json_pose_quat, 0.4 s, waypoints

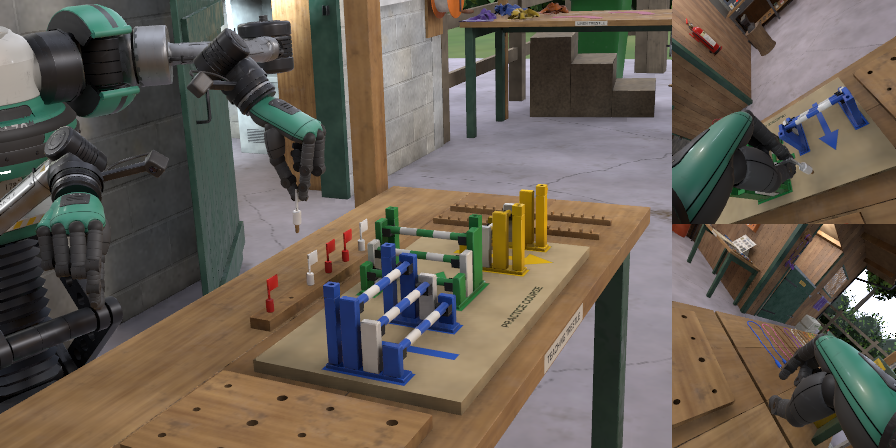R 570 -157 972, 35 -24 -91, 74 -52 42, 12, tips 15 28 124, 15 66 125, 6 43 74, -10 40 66, -21 39 60. L 565 187 1016, 6 1 -100, -93 -36 -6, 0, tips 15 -40 124, 17 -52 126, 6 -44 67, -9 -40 59, -21 -39 53. Base. Camera 1454 -657 1345, -67 68 -30, 73 68 -6
{"right": {"position": [0.570, -0.157, 0.972], "rotation": [0.192, 0.866, 0.450, 0.102], "gripper": 0.012, "thumb": [0.015, 0.028, 0.124], "index": [0.015, 0.066, 0.125], "middle": [0.006, 0.043, 0.074], "ring": [-0.010, 0.040, 0.066], "little": [-0.021, 0.039, 0.060]}, "left": {"position": [0.565, 0.187, 1.016], "rotation": [0.021, -0.824, 0.567, -0.020], "gripper": 0.000, "thumb": [0.015, -0.040, 0.124], "index": [0.017, -0.052, 0.126], "middle": [0.006, -0.044, 0.067], "ring": [-0.009, -0.040, 0.059], "little": [-0.021, -0.039, 0.053]}, "base": [0.000, 0.000, 0.000]}

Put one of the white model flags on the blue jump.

{"right": {"position": [0.570, -0.158, 0.972], "rotation": [0.191, 0.866, 0.450, 0.103], "gripper": 0.011, "ring": [-0.010, 0.040, 0.065]}, "left": {"position": [0.656, 0.133, 1.029], "rotation": [0.023, -0.823, 0.566, -0.023], "thumb": [0.016, -0.048, 0.122], "index": [0.018, -0.043, 0.123], "middle": [0.006, -0.044, 0.063], "ring": [-0.010, -0.041, 0.057], "little": [-0.021, -0.041, 0.052]}}
